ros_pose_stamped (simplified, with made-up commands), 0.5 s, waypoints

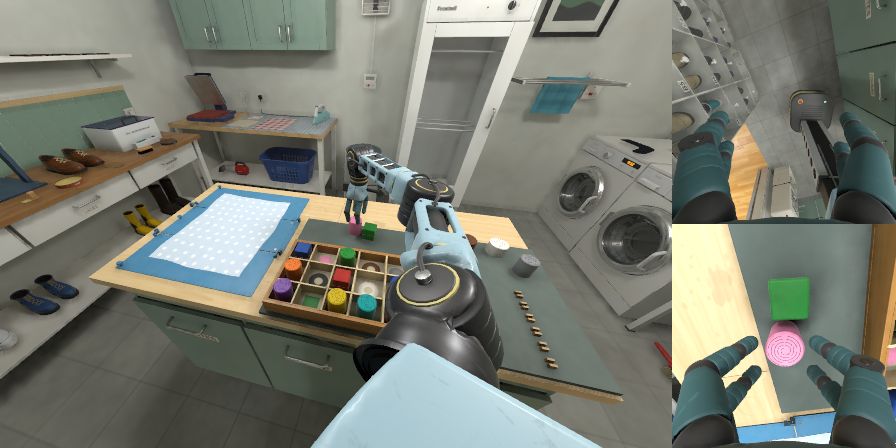R 398 -682 95, 0 0 -100, -17 99 0, 52, tips 19 -34 130, 19 34 131, -19 34 131, -19 -34 131. L 383 285 339, 0 0 -100, 0 -100 0, 112, tips 19 66 131, 19 -66 131, -19 -66 131, -19 66 131. Base. Head -57 38. Camera 99 -74 583, 42 -66 -62, -84 -54 0
right_pose: {position: {x: 0.3979, y: -0.6818, z: 0.0951}, orientation: {x: -0.085, y: 0.996, z: -0.002, w: 0.001}}
right_gripper: {position: 0.0519}
right_thumb: {thumb_x: 0.0189, thumb_y: -0.0342, thumb_z: 0.1305}
right_index: {index_x: 0.0186, index_y: 0.0338, index_z: 0.1307}
right_middle: {middle_x: -0.0186, middle_y: 0.0339, middle_z: 0.1306}
right_ring: {ring_x: -0.0186, ring_y: -0.0339, ring_z: 0.1308}
left_pose: {position: {x: 0.3828, y: 0.2847, z: 0.3392}, orientation: {x: -1.000, y: -0.001, z: 0.001, w: 0.000}}
left_gripper: {position: 0.1117}
left_thumb: {thumb_x: 0.0186, thumb_y: 0.0661, thumb_z: 0.1310}
left_index: {index_x: 0.0186, index_y: -0.0661, index_z: 0.1311}
left_middle: {middle_x: -0.0186, middle_y: -0.0661, middle_z: 0.1311}
left_ring: {ring_x: -0.0186, ring_y: 0.0661, ring_z: 0.1310}
base: {forward: 0.0000, left: 0.0000, turn_left: 0.000}
head: {pan: -1.002, tilt: 0.668}

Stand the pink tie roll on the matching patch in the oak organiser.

right_pose: {position: {x: 0.3976, y: -0.6812, z: 0.0698}, orientation: {x: -0.086, y: 0.996, z: -0.001, w: 0.000}}
right_gripper: {position: 0.0515}
right_thumb: {thumb_x: 0.0190, thumb_y: -0.0340, thumb_z: 0.1304}
right_index: {index_x: 0.0186, index_y: 0.0336, index_z: 0.1307}
right_middle: {middle_x: -0.0186, middle_y: 0.0346, middle_z: 0.1306}
right_ring: {ring_x: -0.0186, ring_y: -0.0342, ring_z: 0.1309}
left_pose: {position: {x: 0.3829, y: 0.2847, z: 0.3392}, orientation: {x: -1.000, y: -0.001, z: 0.001, w: 0.000}}
head: {pan: -1.001, tilt: 0.668}
